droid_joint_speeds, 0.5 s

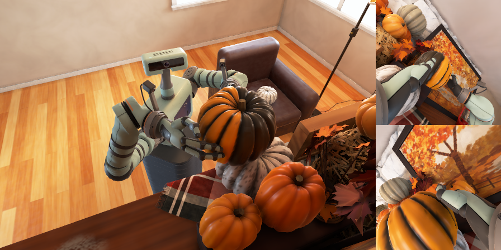R joints -43 126 115 67 -123 82 -106, 374 -437 1823, 83 55 -4, 55 -83 9, 7, tips 44 75 59, 18 92 103, 2 96 105. L joints 118 8 -37 58 106 -17 79, 315 -288 1772, -53 -83 18, -82 45 -36, 25, tips 47 -87 63, 22 -121 81, 4 -129 85. Torso joints 441. Camera 470 -741 2209, -30 59 -75, 91 42 -3

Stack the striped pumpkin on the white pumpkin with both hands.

[-0.10, 0.18, -0.13, -0.10, 0.00, -0.28, 0.23, 1.00, 0.003, 0.000, 0.000, -0.002, -0.002, 0.000, 0.001, -0.003, 0.000, -0.12, -0.18, 0.41, -0.33, 0.22, -0.28, -0.63, 0.71, 0.000, 0.000, 0.000, 0.000, 0.000, 0.000, -0.002, 0.000, 0.001, 0.000]
